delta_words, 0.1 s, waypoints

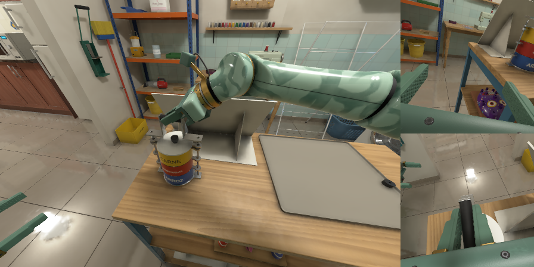R -88 195 315, -80 58 18, 19 -4 98, 17. L -451 370 153, 44 7 90, 90 2 -44, 110. Base. Head 18 38. Camera 445, 0 62 78, 100 0 0

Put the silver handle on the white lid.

R left 1 away 1 tipaway 0 close 17 L right 1 down 1 tipaway 0 B500499500 E498500
